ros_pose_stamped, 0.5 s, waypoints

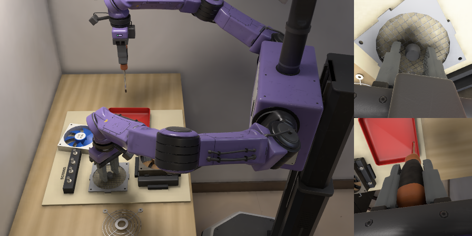R 586 -96 265, -1 1 -100, 24 -97 -1, 30. L 547 225 32, 0 0 -100, -51 -86 0, 36. Camera 187 992 948, 14 -76 -64, -98 -20 2
right_pose: {position: {x: 0.5858, y: -0.0956, z: 0.2647}, orientation: {x: -0.993, y: -0.121, z: 0.004, w: 0.004}}
right_gripper: {position: 0.0298}
left_pose: {position: {x: 0.5469, y: 0.2246, z: 0.0315}, orientation: {x: -0.964, y: 0.266, z: -0.001, w: 0.001}}
left_gripper: {position: 0.0357}

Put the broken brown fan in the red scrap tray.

right_pose: {position: {x: 0.5856, y: -0.0955, z: 0.2651}, orientation: {x: -0.993, y: -0.120, z: 0.004, w: 0.004}}
right_gripper: {position: 0.0202}
left_pose: {position: {x: 0.5398, y: 0.2211, z: 0.0761}, orientation: {x: -0.964, y: 0.266, z: -0.001, w: 0.001}}
